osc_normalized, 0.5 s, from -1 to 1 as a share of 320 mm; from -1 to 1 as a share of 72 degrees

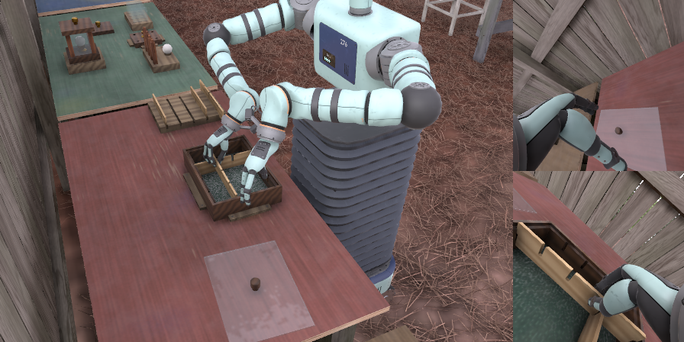R 489 -19 59, 9 11 -99, 100 -4 9, 0, tips 13 35 103, 17 47 105, 2 47 104. L 535 326 233, 0 0 -100, -81 -58 0, 81, tips 13 10 103, 18 -89 104, 3 -90 105. Base. Camera 912 1065 922, -36 -70 -61, -89 46 0

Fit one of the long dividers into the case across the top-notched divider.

[0.000, -0.002, -0.036, 0.017, 0.000, 0.001, 1.00, 0.000, 0.000, 0.000, 0.000, 0.000, 0.000, 0.000, 0.000, 0.000, 0.000, 0.000, 0.000, 0.000, 0.000, 0.000, -1.00, 0.000, 0.000, 0.000, 0.000, 0.000, 0.000, 0.000, 0.000, 0.000, 0.000, 0.000, 0.000]
